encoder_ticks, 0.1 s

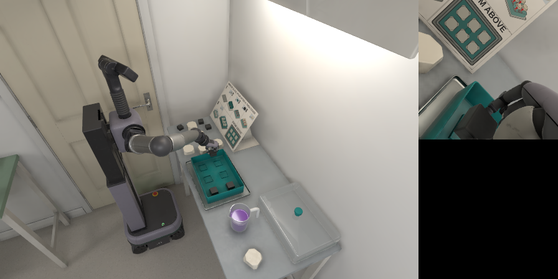R joints 151 54 18 127 65 44 -100, 470 -210 93, 0 0 -100, 100 -9 0, 21, tips 13 16 104, 12 61 105, 5 37 53, -9 36 47. Torso joints 749. Base. Camera 131 -1125 1099, 24 69 -68, 93 -36 -3
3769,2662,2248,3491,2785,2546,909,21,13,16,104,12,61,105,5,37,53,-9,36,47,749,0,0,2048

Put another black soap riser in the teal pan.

3684,2690,2237,3418,2723,2469,848,6,14,31,101,14,47,102,5,37,53,-9,36,47,749,0,0,2048
